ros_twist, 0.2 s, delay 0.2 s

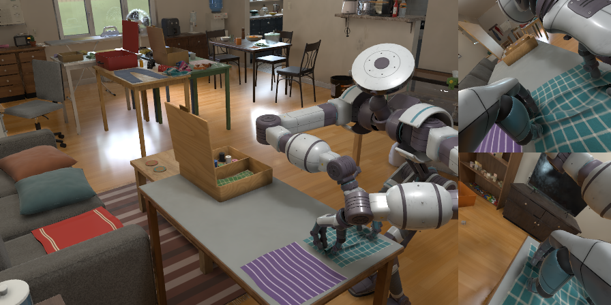R 469 310 25, 0 1 -100, -21 98 1, 30, tips 21 33 153, 30 83 154, 6 84 154. L 653 337 25, 1 0 -100, -20 98 0, 28, tips 22 -35 152, 30 -84 154, 6 -85 154. Base. Camera 1440 1294 915, -36 -84 -40, -91 41 -3

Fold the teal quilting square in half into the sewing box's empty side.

right_twist: {linear: {x: 0.000, y: 0.000, z: -0.015}, angular: {x: 0.00, y: 0.00, z: 0.00}}
right_gripper: {position: 0.018}
right_thumb: {thumb_x: 0.002, thumb_y: 0.012, thumb_z: -0.003}
right_index: {index_x: 0.000, index_y: -0.011, index_z: 0.003}
right_middle: {middle_x: 0.000, middle_y: -0.011, middle_z: -0.003}
left_twist: {linear: {x: 0.001, y: 0.001, z: -0.016}, angular: {x: 0.00, y: 0.00, z: 0.00}}
left_gripper: {position: 0.026}
left_thumb: {thumb_x: -0.006, thumb_y: 0.070, thumb_z: 0.021}
left_index: {index_x: 0.002, index_y: -0.036, index_z: 0.012}
left_middle: {middle_x: 0.000, middle_y: -0.015, middle_z: 0.007}
cmd_vel: {linear: {x: 0.000, y: 0.000}, angular: {z: 0.00}}
